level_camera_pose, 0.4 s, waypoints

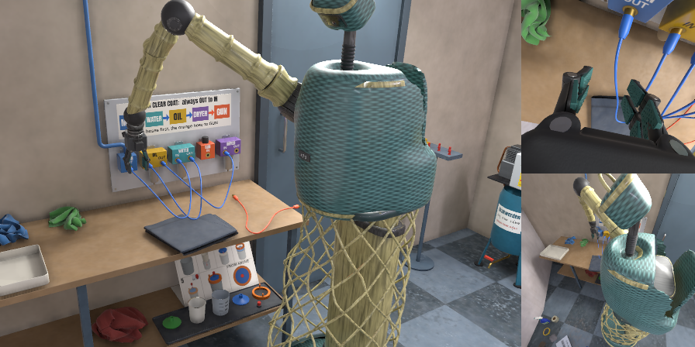R -501 726 1900, -6 99 12, 86 -1 52, 60. Base. Camera 1774, 1 36 93, 100 -3 0
R375681725494599512586499552060 B500500500

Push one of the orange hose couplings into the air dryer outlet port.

R375681725495599511586499552060 B487500500
